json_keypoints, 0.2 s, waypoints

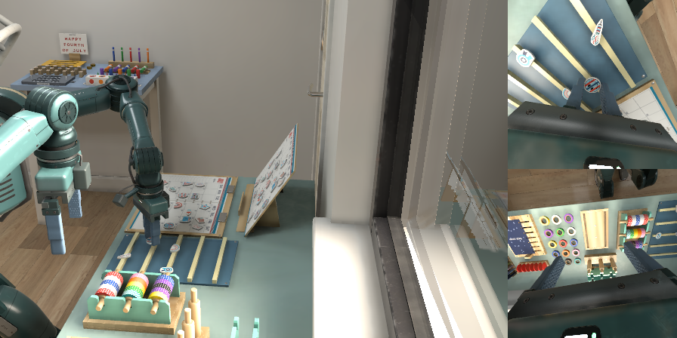R 316 -285 295, 0 0 -100, 0 100 0, 110. L 397 138 27, 0 0 -100, -49 87 0, 30. Base. Camera 576 -1168 795, 5 91 -41, 100 -5 2
{"right": {"points": [315.6, -284.8, 415.2, 315.6, -349.7, 295.2, 315.6, -219.7, 295.3]}, "left": {"points": [397.5, 137.9, 147.3, 385.2, 159.9, 27.4, 409.6, 116.8, 27.2]}, "base": [0.0, 0.0, 0.000]}

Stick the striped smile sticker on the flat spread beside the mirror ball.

{"right": {"points": [315.6, -284.4, 415.4, 315.5, -349.4, 295.4, 315.6, -219.4, 295.4]}, "left": {"points": [395.5, 172.8, 154.3, 383.9, 193.3, 34.4, 406.7, 153.1, 34.2]}, "base": [-0.1, 0.0, 0.000]}
